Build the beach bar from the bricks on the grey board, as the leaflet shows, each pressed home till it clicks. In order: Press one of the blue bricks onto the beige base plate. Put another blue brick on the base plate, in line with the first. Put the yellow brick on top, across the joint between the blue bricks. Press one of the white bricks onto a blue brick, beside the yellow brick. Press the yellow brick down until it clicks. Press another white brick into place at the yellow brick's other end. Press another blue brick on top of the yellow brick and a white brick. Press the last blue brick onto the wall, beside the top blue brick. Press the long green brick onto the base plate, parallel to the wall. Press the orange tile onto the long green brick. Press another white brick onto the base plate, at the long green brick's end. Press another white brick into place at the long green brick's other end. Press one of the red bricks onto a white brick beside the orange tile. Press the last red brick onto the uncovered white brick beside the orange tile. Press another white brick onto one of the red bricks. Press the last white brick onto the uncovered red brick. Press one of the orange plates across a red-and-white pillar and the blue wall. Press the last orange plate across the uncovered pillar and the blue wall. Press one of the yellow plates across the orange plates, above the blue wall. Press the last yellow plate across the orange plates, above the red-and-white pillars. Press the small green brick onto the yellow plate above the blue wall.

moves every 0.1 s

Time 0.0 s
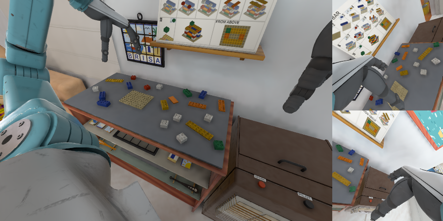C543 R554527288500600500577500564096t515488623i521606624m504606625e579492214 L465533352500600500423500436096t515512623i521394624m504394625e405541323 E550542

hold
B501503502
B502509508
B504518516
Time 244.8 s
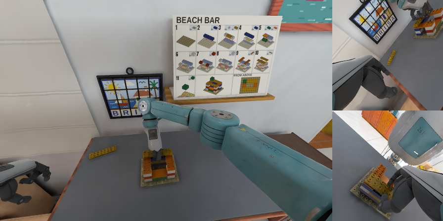C535 R492618332504600507512506401017t516523607i518565608m507545565e538561312 L404601291500600501485500401026t515482624i515425625m507456574e368547202 E484534

R500502500
R500503500
R500503499
hold
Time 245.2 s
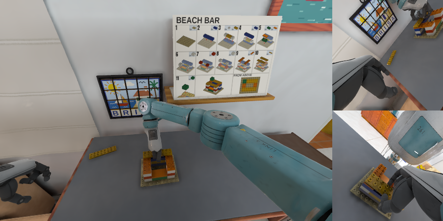C535 R492619332504600507512506401017t516523607i518565607m507545565e538561312 L404601291500600501485501401026t515482624i515425625m507456574e368547202 E484534

hold
Ri500497499
R500501500t500501500i500499500
R500498500t500499500i500501500
R500495500t500498500i500501500
R500493501498500502500t500497500i500502500
R499493501496500503500t499495500i499507500m500499502
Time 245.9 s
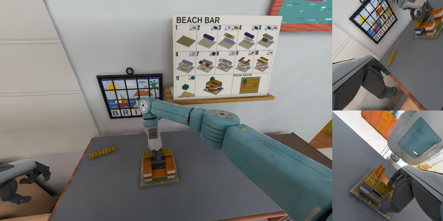C535 R492617332503600506512505401019t516521607i518566608m507545565e538561312 L404601291500600501485501401026t515482624i515425625m507456574e368547202 E484534

R499494502495500503500t500498500i499507500m500499505
R499496502496500502500t500500499m500500506
Rm500500506
R501500504499500501500m500500505
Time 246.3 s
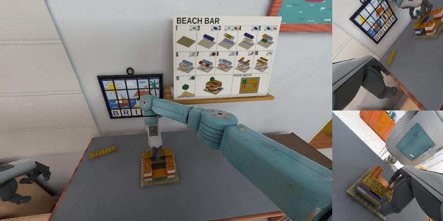C535 R491615332500600500512500401024t516519606i517573608m507544570e536560312 L404601291500600501485501401026t515482624i515425625m507456574e368547202 E484534

Rt500501500
hold
R502500504500501500500
hold
Rm500500501
R502501504t501505500i501495500
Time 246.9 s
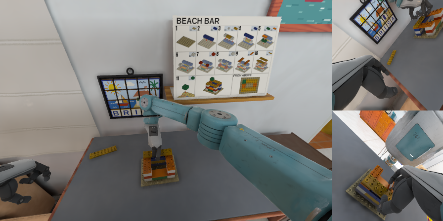C535 R491615332500600500512500401023t516520606i517573608m507544574e536560312 L404601291500600501485501401026t515482624i515425625m507456574e368548203 E484534

R502502504
Ri501495500
Rt500503500i500495500
Ri500495500
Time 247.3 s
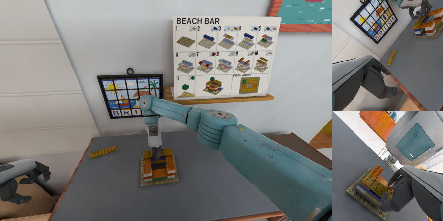C535 R491615333499600500512500401015t517525606i518567608m507544574e536560312 L404601291500600501485501401026t515482624i515425625m507456574e368548203 E484534

Ri500495500
Rt501502500i501495500
Rt501503500i501495500
Rt501504500i501495500
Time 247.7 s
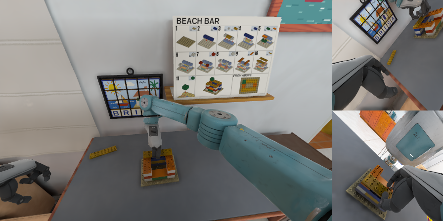C535 R491615333499600500512500401009t518528607i518561608m507544574e536560312 L404601291500600501485501401026t515482624i515425625m507456574e368548203 E484534

Rt500504500i500495500
Rt500504500i500495500
Rt500504500i500495500
R503503504t500504500i501495500
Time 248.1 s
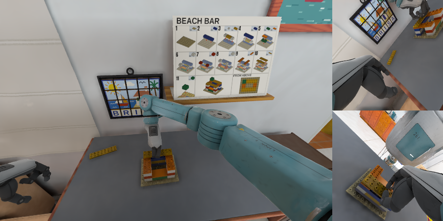C535 R491615333499600500512500401001t518533607i519555608m507544574e536560312 L404601291500600501485501401026t515482624i515425625m507456574e368548203 E484534

R503506504t500504500i501495500
R503510504t500504500
R503514503t500504500
R503516503t500503500
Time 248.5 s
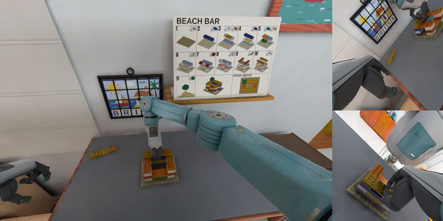C535 R491617333499600500512500401000t518538606i520551607m507544574e535561312 L404601291500600501485501401026t515482624i515425625m507456574e368548203 E484534

R503520503t500503500
R503520503t500503501
R503520503
R503514503
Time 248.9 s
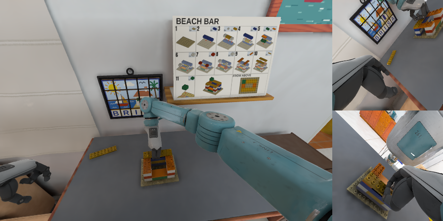C535 R490618333499600500512500401000t517540604i520551605m507544575e534562311 L404601292500600501485501401026t515482624i515425625m507456574e368548203 E484534

R503506503
R503502503t500502502
R503502503t500503501
R503502503t501502499i500498499m500500499
Rt501509495i501492495m500500497
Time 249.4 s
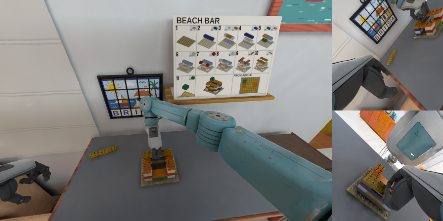C535 R491617333499600500512500401000t517540606i520551607m507544574e535562311 L404601291500600501485501401026t515482624i515425625m507456574e368547202 E484534

Rt503515490i503486490
Rt503516489i503485489m500500497
Ri502486490m500500497 Lt500503501i500495501
Rm500500497 Lt500512502i500486502
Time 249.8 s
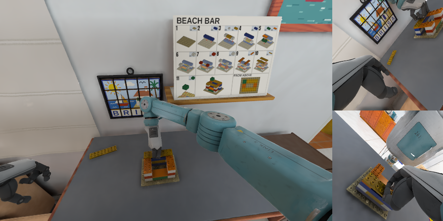C535 R491618333500600500512500401000t517541606i520550607m507544571e535562311 L404601291500600501485501401026t515482624i515425625m507456574e368547202 E484534

Rm500500497 Lt500523501i500476500
Rm500500497 Lt501526499i501476498
Rm500500497 Lt501520497i501483497
Rm500500497
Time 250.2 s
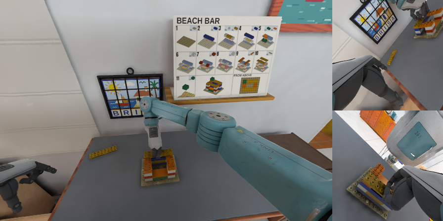C535 R491618333500600500512500401000t517541606i520550607m507544567e535562311 L404601291500600501485501401067t515508624i515397625m507456574e368547202 E484534

Rt503515490m500500497
Rt503514490i503487490m500500497
Rt503513490i503488491 L501501502t500493501i500503501
R503500502504501500500t502506495i502497495m500500501e512496505 L503502507500498500500t500487501i500508501
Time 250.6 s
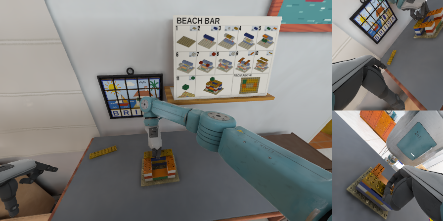C535 R491618333499600500512500401000t517541606i519550607m507544564e535562311 L404601291500600501485501401071t515511623i516395624m507456574e368547202 E484534

R503497502509501501500t500488500i499514500m500500507 L504504514500496500500t500485500i500511501
R506492500516504502500t498476501i498526502m500500506 L506506520500494500500t500487496i500512500
R509489498520508504500t497476502i496524503m500500506 L507508525500493500500t500489490i500512492
R514488497518515506500t499484501i497516501m499500506 L509511531500491500500t500488484i499513486e502502538
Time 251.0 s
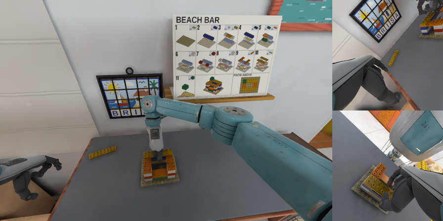C535 R493615333498598521506521402020t516523606i519572608m507544570e550559315 L405603298500600500493501400045t516493621i516411624m507456574e367549211 E484534

R520489499513522508500i498505500 L510514536500489500500t500491486i500512483e505502544
R526490500508527510500t501499500 L511516540500488500500t500495492i500504492
R529491501503530511500m500500501 L511519541500488500500t500497496i501503495
R529492502499532511500e555501488 L511521541500488501500t500498500i500501500
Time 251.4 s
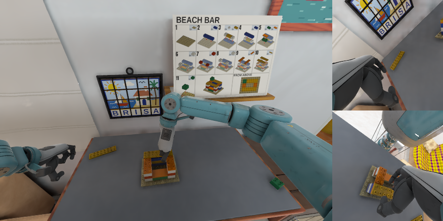C535 R502610333496593536468533411028t516517606i517577608m506543574e574559314 L410610315501600500509500400030t516484607i516421610m507456574e371551230 E484534

R529493503496532511500i500499500e551500485 L511522540500488501500t500493499i501507498m500500498
R530493503495531511500t500501500 L511523540501488500500t500499500i500499500m499500500
R530492503494531511500i500498499 L510523540501488500500t501495498i501504498m500500498
R530493503493532510500 L510524539501488500500t500503499i500498499m500500501
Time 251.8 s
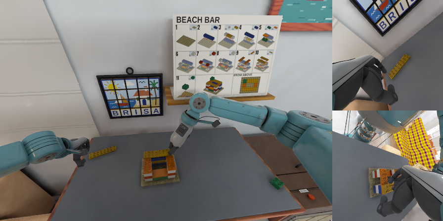C535 R513607334497595532431522431027t516518606i517576608m506543575e595559306 L414618329501600500524500403025t516480607i516425608m506456573e380557248 E484534

R530493503493532509500 L510524537501489500500
R530493503494532509500 L509522531501490500500
R529493503494532508500 L507519524500492501500e524509523
R529494503494532507500 L504516518500495501500t500501500
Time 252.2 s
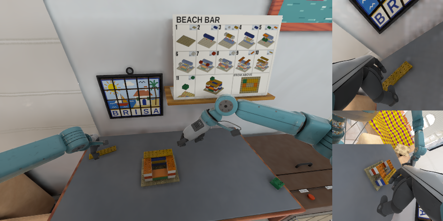C535 R527604335497597524403504474026t516518606i517575607m506543575e610558295 L418628344500600500540500408027t516482606i516424607m506456574e391562260 E484534

R529494503494533507500 L503514514501496500500
R529495504494533506500 L501511508
R530496503494533506500 L501507503
R530497503494533505500 L500503501500500500500
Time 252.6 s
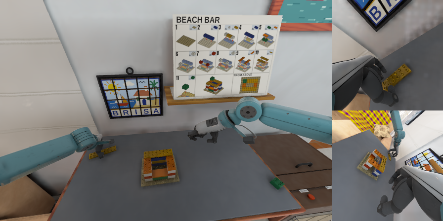C535 R540602337498599517403495522026t516518606i517575607m506543575e621554283 L419633348500600501543500410028t516483606i516424607m506456574e396565263 E484534

R530497503494533504500
R529498504494533503500
R529499503494534503500
R529499503495534503500
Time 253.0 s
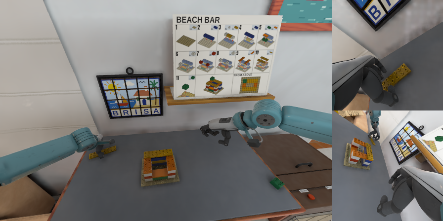C535 R551601338499600510420493560026t516518606i517575607m506543575e627549273 L419633348500600500543500410028t516483606i516424607m506456574e396565263 E484534

R529500503495533502500
R527501503495532501500
R525501503495529501500
R519501503496522500500
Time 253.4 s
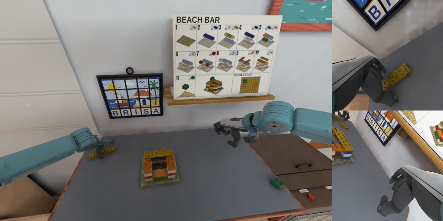C535 R564601339499600502460498592026t516518606i517575607m506543575e629547268 L419633348500600500543500410028t516483606i516424607m506456574e396565263 E484534

R512501502498514500500
R505501501499507500500
hold
hold
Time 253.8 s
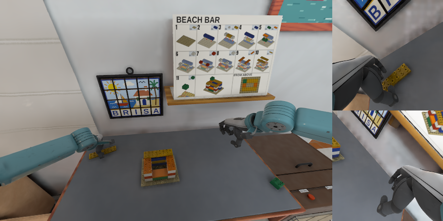C535 R567601339499600500473500596026t516518606i517575607m506543575e629547268 L419633348500600500543500410028t516483606i516424607m506456574e396565263 E484534

L500503500
L500506500
L500509499
L500510499
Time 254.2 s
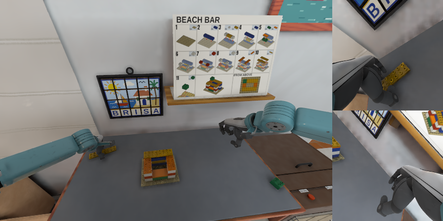C535 R567601339499600500473500596026t516518606i517575607m506543575e629547268 L419635348500600500543500410028t516483606i516424607m506456574e396566263 E484534

L500509500
L500506500
L500503500
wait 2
Lt501495500i501505501
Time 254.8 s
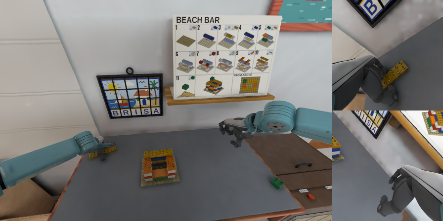C535 R567601339499600500473500596026t516518606i517575607m506543575e629547268 L419637349500600501543500410028t516483606i516424607m506456574e397567264 E484534

R500500500
hold
Li500505500
Li500505500
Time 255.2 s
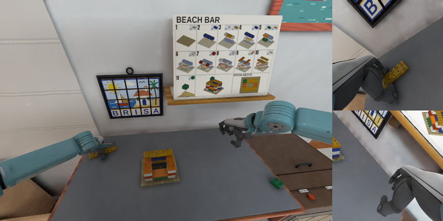C535 R567601339499600500473500596026t516518606i517575607m506543575e629547268 L419637349500600501543501410021t517478606i517428607m506456574e397567263 E484534

Lt500499500
Lt500498500i500504500
Lt500496501i500504501
Lt500497500i500499500
Lt500499500i500501500
Lt500497499i500502499m500500497
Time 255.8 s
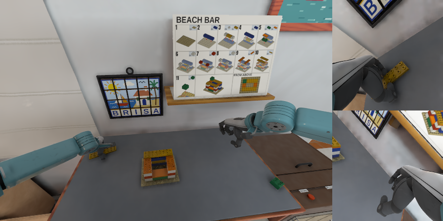C535 R567601339499600500473500596026t516518606i517575607m506543575e629547268 L419637349500600501543500410017t517476607i517433607m506456574e397567264 E484534

Lt500498499
L500501500t501497499i501504499m500500497
L500499499m500500497
L500496500
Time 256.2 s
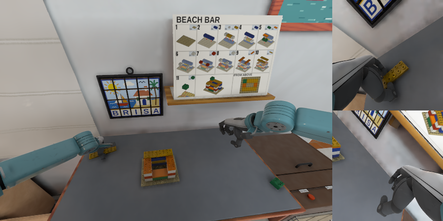C535 R567601339499600500473500596026t516518606i517575607m506543575e629547268 L419637348500600500543500410016t517475606i518433607m506456570e397567263 E484534

L499493500t500498499m500500497
L499493500
L500494500m500500497
L503492499
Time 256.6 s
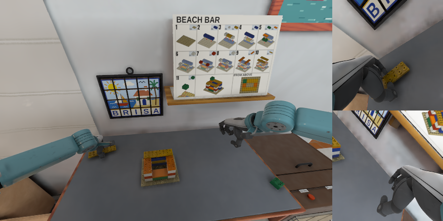C535 R567601339499600500473500596026t516518606i517575607m506543575e629547268 L419634348500600500543500410016t518475607i518433607m506456567e396566263 E484534

L508488497500501501500
L518483493500502501500m500499498e498489501
L530478488500504500500
L540474483500505500500
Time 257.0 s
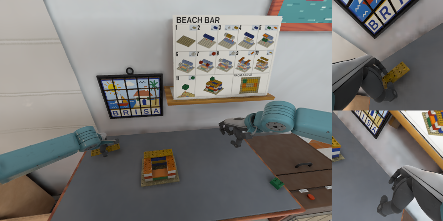C535 R567601339499600500473500596026t516518606i517575607m506543575e629547268 L428627345500600501539501408016t518475607i518433607m506455565e395563264 E484534

L548473480499506500500
L552473479499506500500
L554474478499506500500e513489513
L554477478500506500500e516489515
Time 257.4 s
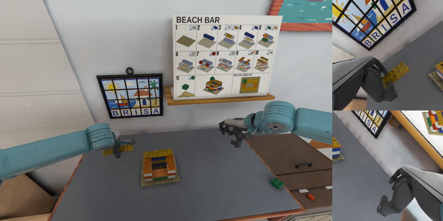C535 R567601339499600500473500596026t516518606i517575607m506543575e629547268 L450615336499600501531501405016t518475607i518433607m506455565e398559267 E484534

L555482477500507500500e521492516
L556489477499507500500e525498516
L558495476499507499500e531501517
L558501476499506499500e535504517
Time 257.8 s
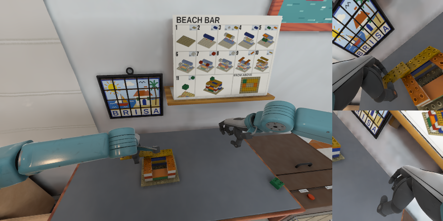C535 R567601339499600500473500596026t516518606i517575607m506543575e629547268 L471611327500600500523500403016t518475607i518433607m506455565e409557274 E484534

L556504477500506500500e537506515
L549507480500506500500e535507512
L538509485500505500500
L523510491500503500500
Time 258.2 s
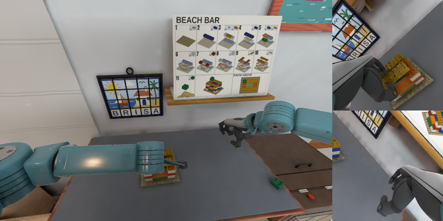C535 R567601339499600500473500596026t516518606i517575607m506543575e629547268 L492614318499600500515500401016t518475607i518433607m506455565e423560279 E484534

L511509495
L504506498
hold
hold
hold
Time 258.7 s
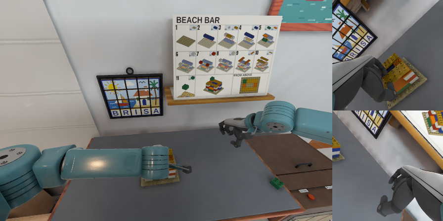C535 R567601339499600500473500596026t516518606i517575607m506543575e629547268 L494617317500600500514500401016t518475607i518433607m506455565e425562279 E484534

L500502501497499496500
L500504502495499494500
L499505501496499495500
L500504500
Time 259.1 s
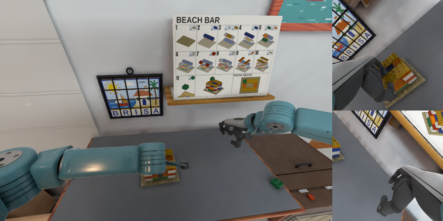C535 R567601339499600500473500596026t516518606i517575607m506543575e629547268 L494618317505600496515495401016t518475607i518433607m506455565e424563278 E484534

L500503500
L500503500
hold
hold
L500500500
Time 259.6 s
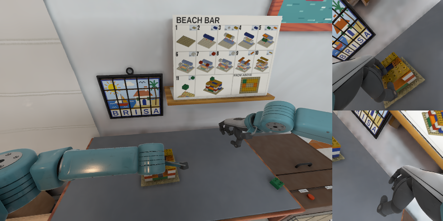C535 R567601339499600500473500596026t516518606i517575607m506543575e629547268 L494618318506600496515495401016t518475606i518432607m506455565e423564278 E484534

L500498500
hold
L500498500500501500500
L500500500
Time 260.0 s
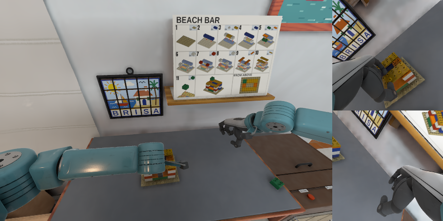C535 R567601339499600500473500596026t516518606i517575607m506543575e629547268 L494618317506600495515494401016t518475607i518433608m506455565e423564278 E484534

L500501500
L500503500
L500503500
hold
hold
